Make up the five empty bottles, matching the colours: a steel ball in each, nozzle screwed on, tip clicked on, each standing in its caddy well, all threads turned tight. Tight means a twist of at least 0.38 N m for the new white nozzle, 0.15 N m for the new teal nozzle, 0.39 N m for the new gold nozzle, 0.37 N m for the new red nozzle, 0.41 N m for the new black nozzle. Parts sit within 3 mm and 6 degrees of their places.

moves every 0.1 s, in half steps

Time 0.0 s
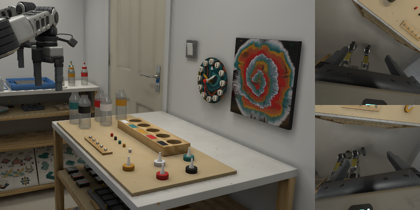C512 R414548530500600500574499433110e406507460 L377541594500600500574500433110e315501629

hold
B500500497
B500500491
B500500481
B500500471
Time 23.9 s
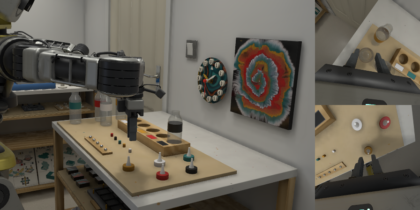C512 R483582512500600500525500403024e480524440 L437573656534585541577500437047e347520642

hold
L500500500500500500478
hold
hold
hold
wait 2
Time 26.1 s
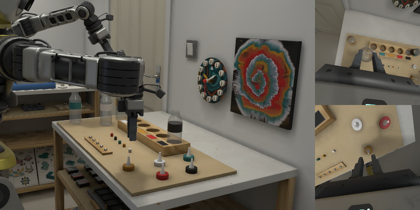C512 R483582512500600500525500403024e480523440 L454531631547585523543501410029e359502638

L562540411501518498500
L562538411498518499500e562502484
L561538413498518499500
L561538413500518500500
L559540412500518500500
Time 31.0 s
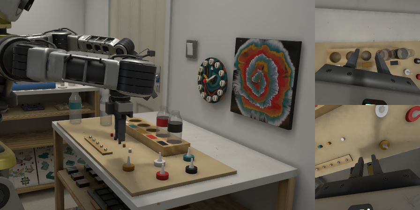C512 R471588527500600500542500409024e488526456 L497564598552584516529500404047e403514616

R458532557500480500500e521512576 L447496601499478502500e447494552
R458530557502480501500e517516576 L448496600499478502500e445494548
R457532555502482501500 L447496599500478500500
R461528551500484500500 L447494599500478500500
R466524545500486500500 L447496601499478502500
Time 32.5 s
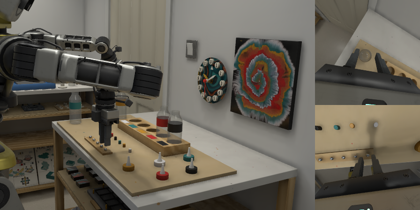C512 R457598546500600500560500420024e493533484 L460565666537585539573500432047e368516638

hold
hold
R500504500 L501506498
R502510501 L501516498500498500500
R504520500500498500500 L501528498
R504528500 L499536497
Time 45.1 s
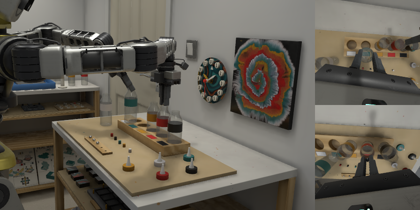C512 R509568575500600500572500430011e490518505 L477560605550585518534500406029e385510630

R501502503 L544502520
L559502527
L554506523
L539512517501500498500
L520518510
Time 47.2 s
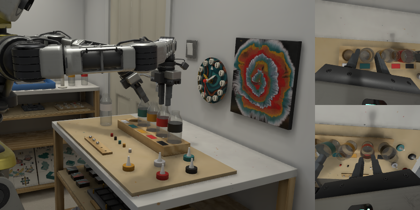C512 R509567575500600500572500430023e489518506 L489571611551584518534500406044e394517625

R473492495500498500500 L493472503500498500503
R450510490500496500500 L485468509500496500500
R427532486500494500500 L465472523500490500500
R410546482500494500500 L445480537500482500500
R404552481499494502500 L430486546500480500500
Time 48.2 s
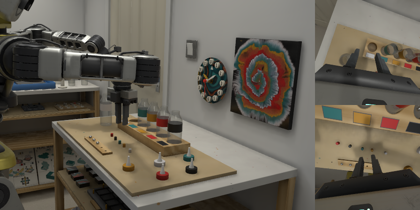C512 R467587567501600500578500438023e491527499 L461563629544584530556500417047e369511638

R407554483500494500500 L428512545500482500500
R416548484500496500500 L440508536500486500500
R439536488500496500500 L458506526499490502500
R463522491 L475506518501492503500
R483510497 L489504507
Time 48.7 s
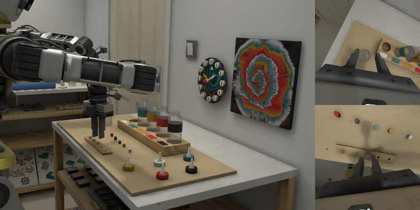C512 R448598563501600500581499441023e489534505 L447565638540585535566500425047e356513640

R496502500
hold
hold
R504512500 L502514501
R506522501 L500530500
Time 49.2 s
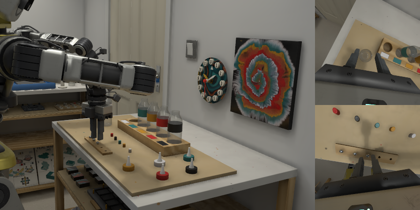C512 R448600563501600500581499441023e489535505 L446567638539585536566501425047e356513641

R505528503499500502500 L500538500
R503526502 L500536500
R500516500 L500522500
R500506500 L500508500498500499500
hold
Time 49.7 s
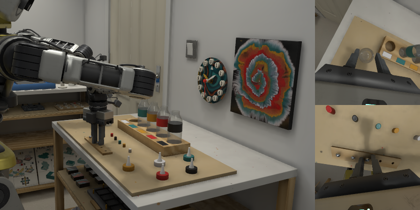C512 R449604564500600499581500441023e488537505 L446573638540585535566500425047e356517641

R500500500502500501485 L500498500500500500478
hold
hold
hold
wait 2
R502488501 L500498500
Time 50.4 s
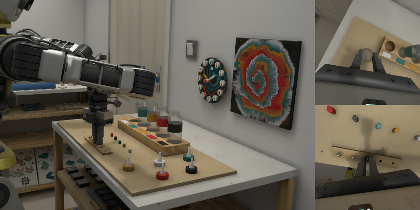C512 R448604564500600500581501441011e488538505 L446573638540585535566500425029e356517641

R503474502 L500490500
R515454509 L501476498500502500500e498486499
R532440517 L505466496500504500500e498480499
R549428528 L517462484500508500500e509476496
R561422535 L530458474500514500500e522482495
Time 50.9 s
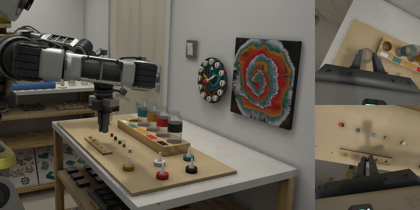C512 R455591567500600500581500441011e490530504 L448566637541585534564500423029e357513640

R568420539 L541460464500516500500e533482492
R569420540 L547466458500516500500
R573428542 L550478453500516500500
R581436545 L550488453500516500500
R587454549 L544498459500514500500
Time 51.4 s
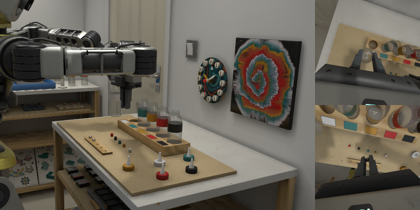C512 R475571578499600500581501441011e489520508 L460559625545585527552500414029e368510637

R590470553 L535504470501512498500
R588490552 L524506480501508498500
R583502548 L515504488498504499500
R563508534
R540508522 L501500498500502500500
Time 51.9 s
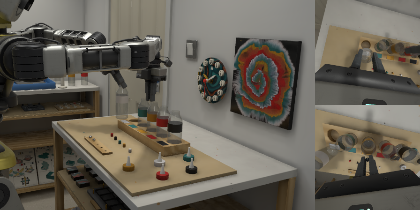C512 R496568591499600500581501441011e483518520 L466560620547585524546500411029e374510636

R520506510
hold
hold
hold
R501500503 L510500506
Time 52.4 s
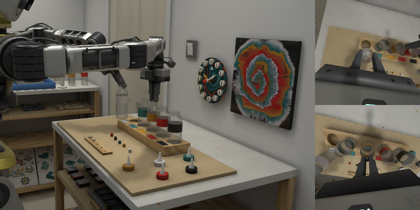C512 R499568592500600500581500441011e482518522 L466560620547585524545500411029e374510636

L525500513
R501498503 L545502523e532500487
L558504531e542500481
L553506528
R500500500 L539510521
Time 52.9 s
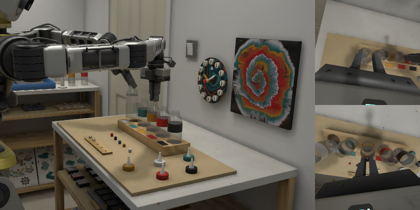C512 R499568592500600500581500441011e481518523 L477560626547585524546500411029e382511632

L522518511
L507526504
L502532501
L500536500
L500534500
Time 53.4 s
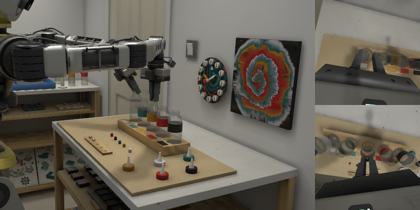C512 R499568592500600500581500441011e481518523 L480568628547585524546500411029e384515631

L498528499
L498516499
hold
L500502500
hold
R500500500500500500512 L500502500499498502515
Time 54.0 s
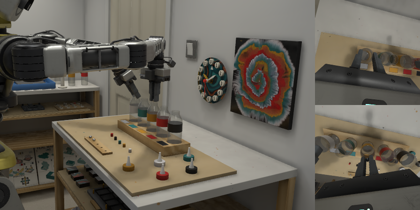C512 R499568592500600500581500441011e481518523 L480571627548585524546500411029e384517632

hold
L500500500500500500500
hold
R500498500 L500498500500500500518
R500490500 L502490501
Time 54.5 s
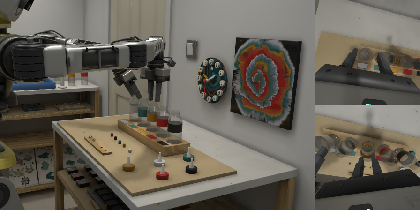C512 R499568592500600500581500441023e481518523 L480571627547585524546500411062e384517631

R496484500 L500480500
R476492493 L493474503501500498500
R457508483 L486474508502500497500
R434530474498498499500 L467482520505500491500e457488521
R417546470 L448492531508498486500e430490530
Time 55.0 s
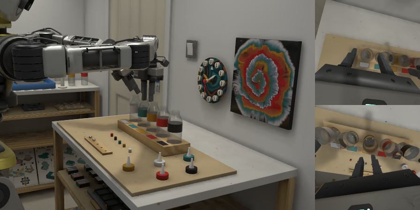C512 R490569589500600500581500441023e484519518 L477566629550583526546500411062e379515634

R409554468 L431498540509498482500
R408556467e513522475 L423502542510498480500e444508519
R408556467 L421506545510498480500e395516525
R410558466 L418508546510498480500
R410558466 L417510548509498482500
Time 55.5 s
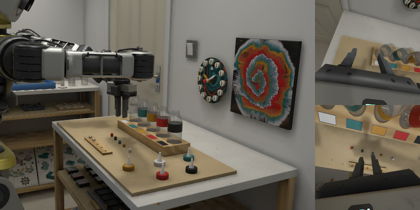C512 R466584580501600500581499442023e487526512 L456567641563570534548500412062e353518641

R411554469 L422506543510498483500
R414552468 L428506538509498485500
R422548471 L437506534508498486500
R443536479500498500500 L455504527505498491500
R465522488 L473502517503500495500
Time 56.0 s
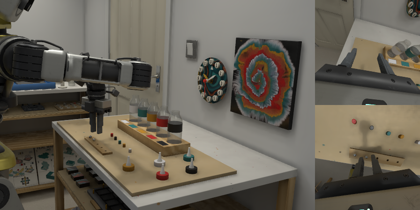C512 R445597573501600500581499442023e485533514 L438568651570558540550500413062e329523639

R484510495 L490500505
hold
hold
hold
R504510500
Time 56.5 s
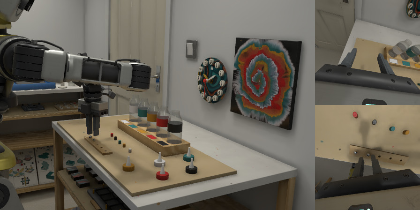C512 R443598572501600500582499442023e485534515 L437568652571557540549500413062e327523639

R506522501
R504528500
R503526502502500501500
R502516501
hold
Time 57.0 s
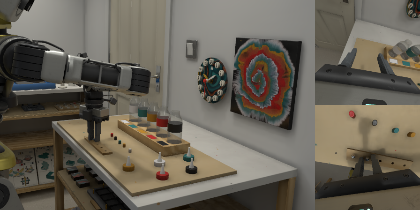C512 R444604572500600500582500442023e485537514 L437568652571557540549500413062e327523639

hold
R500500500500500500485
hold
hold
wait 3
R500488500
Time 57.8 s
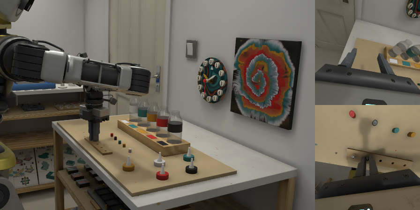C512 R443604572500600500582500442011e485537514 L437568652571557540549500413062e327523639

R503472502
R514454511501498498500
R529440522504498498500
R545428537507496497500
R556422546508494495500
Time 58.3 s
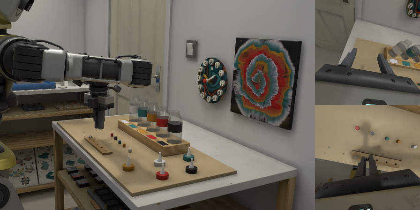C512 R449591577501600503583501444011e486530514 L437568652571557540549500413062e327523639

R562418552509494494500
R564420553508496495500
R567426555508496495500
R571436560509494494500
R578454564509494494500
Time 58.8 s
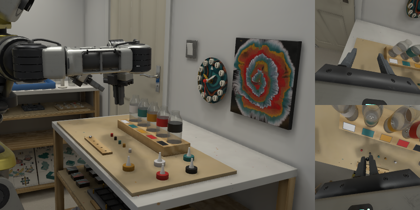C512 R467570592506599510585500448011e485520517 L437568652571557540549500413062e327523639

R582470569509496494500
R582488569508496495500
R575502562508496495500
R556508546508496495500
R536506529
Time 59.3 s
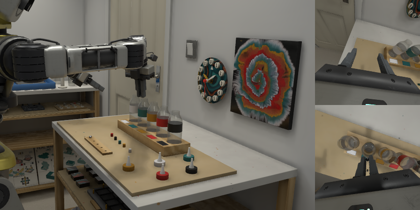C512 R487567608509598517588500452011e479519527 L437568652571557540549500413062e327523639

R518504513
hold
hold
hold
R499502502
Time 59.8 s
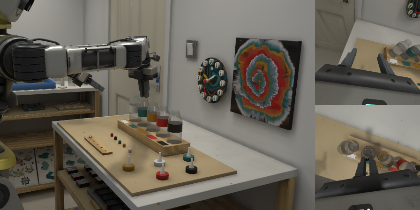C512 R489567610510598518588500452011e477519528 L437568651571557540549500413062e327523639

hold
R499500502
hold
hold
R500500500500500500512
hold
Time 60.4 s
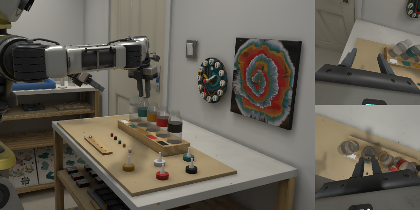C512 R489568610510598518588500452023e477519528 L437568652571557540549500413062e327523639

hold
hold
R500494500
R498486499
R487486494500502500500
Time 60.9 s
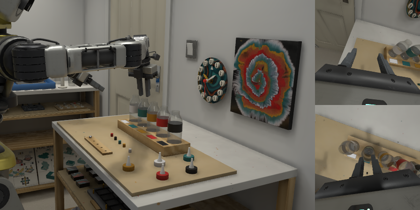C512 R489566610510598518588500452023e477518528 L437568652571557540549500413062e327523639

R471500482497502501500
R452520471493504503500
R432540461492506505500
R419552455491506506500
R417556452491504506500
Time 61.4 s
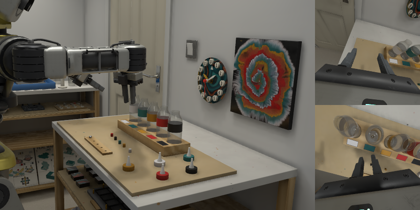C512 R472574600507599512585500448023e481521524 L437568652571557540549500413062e327523639

R419558453491504506500
R416558453491506506500
R416558453490506505500
R416558453490506505500
R419556455491506506500
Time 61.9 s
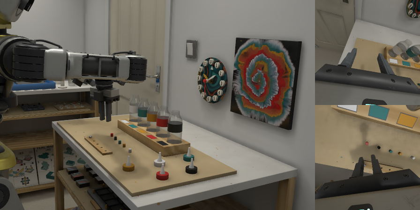C512 R450590588503600503582500443023e482529522 L437568652571557540549500413062e327523639

R424552456494504506500
R438540464495502504500
R458526477496502502500
R477514488
hold
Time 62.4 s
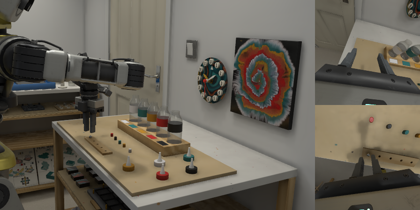C512 R438598581501600500581500442023e480535523 L437568652571557540549500413062e327523639

R498502499499500502500
hold
hold
R504510500
R509522501
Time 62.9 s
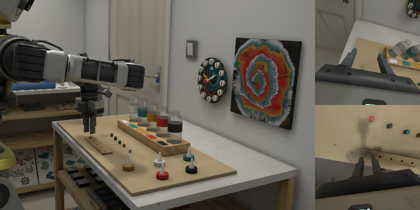C512 R438600581500600500581500442023e480535523 L437568652571557540549500413062e327523639

R506528501
R502526501
R500516500
hold
hold
R500500500500500500485
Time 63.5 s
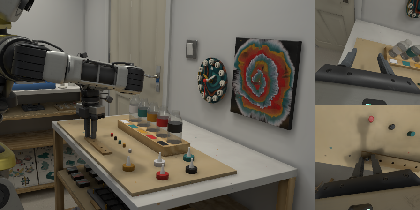C512 R439604581500600500581500442023e480538523 L437568652571557540549500413062e327523639

hold
hold
hold
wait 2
R500488500
R503474502
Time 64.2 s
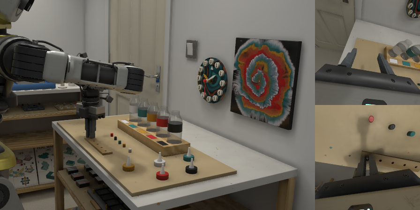C512 R439603581500600500581500442011e480537523 L437568652571557540549500413062e327523639

R514458516504498498500
R528450531508496495500
R544440551512492491500
R557436563516490489500
R562434571516488489500
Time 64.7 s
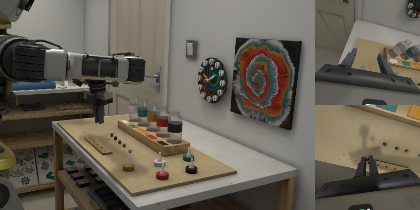C512 R448589591505599509584500446011e480529524 L437568652571557540549500413062e327523639

R564436572516490489500
R564436572517490492500
R562436571517490492500
R564440575518490490500
R565448577520488491500
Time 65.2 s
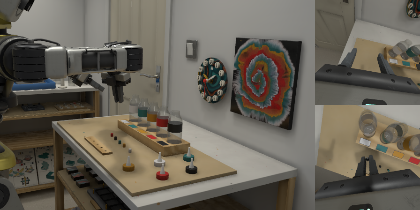C512 R465572611512596524589500454011e478521528 L437568651571557540549500413062e327523639

R566464576517490492500
R562480571516492493500
R546494554513494494500
R528504534508496495500
R514506516504498498500 L500500500
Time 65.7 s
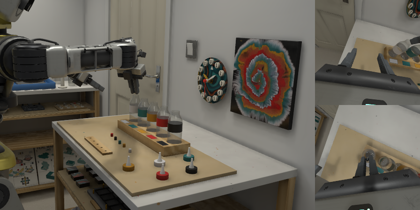C512 R479567626516592537592500461011e472520534 L437568652571557540549500413062e327523639

hold
hold
hold
R498500499
R497500501
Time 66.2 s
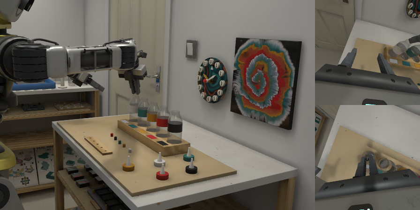C512 R480567627516591537592500461011e472520534 L437568652571557540549500413062e327523639

hold
hold
hold
R498500499500500500512
hold
hold
